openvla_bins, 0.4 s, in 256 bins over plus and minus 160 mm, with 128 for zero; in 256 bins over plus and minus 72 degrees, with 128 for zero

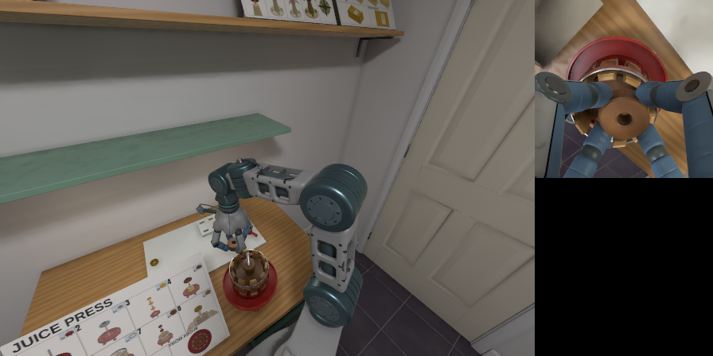R -115 222 660, -1 84 54, 81 -30 49, 39, tips 0 -28 157, 28 0 157, 0 30 157, -29 0 157. Base. Camera 781, 0 -83 -55

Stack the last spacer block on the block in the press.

162 136 111 130 123 124 38 128 128 128 128 128 128 128 128 128 128 128 128 128 128 128
